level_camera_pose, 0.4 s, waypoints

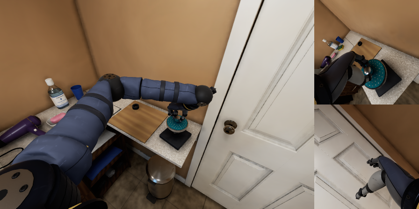R 588 124 89, 35 -2 94, 92 -18 -35, 96, tips 15 -12 123, 21 106 124, 4 106 125, -13 107 122, -28 104 102. L 103 448 470, 0 100 0, 60 0 -80, 21, tips 15 -30 124, 24 -66 125, 6 -65 125, -9 -40 62, -21 -40 56. Base. Head 33 38. Camera 598, 0 61 79, 100 0 0
R647531272535498594592482465096t500500500i500500500m500500500r500500500l500500500 L526612368500600500560500420021t500500500i500500500m500500500r500500500l500500500 B500500500 E500500

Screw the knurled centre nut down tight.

L526612368500600500494500400006t501492498i500505499m500505498r500500496l500500498
